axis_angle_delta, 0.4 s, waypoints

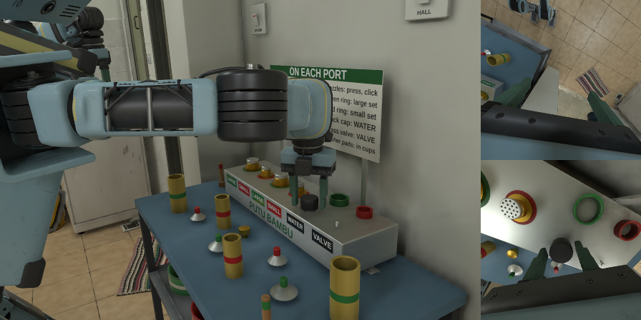R 525 -396 107, 0 0 -100, 39 -92 0, 53. L 362 300 347, 0 1 -100, 0 100 1, 110. Base. Camera -90 -898 463, 61 73 -30, 75 -66 -7

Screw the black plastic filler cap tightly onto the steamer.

right position: 0.2 -0.1 0.0; rotation: 0.00 0.00 1.00 51.8
left position: 0.0 0.0 0.0; rotation: -0.91 0.42 0.05 0.4
base: 0.0 0.0 0.0
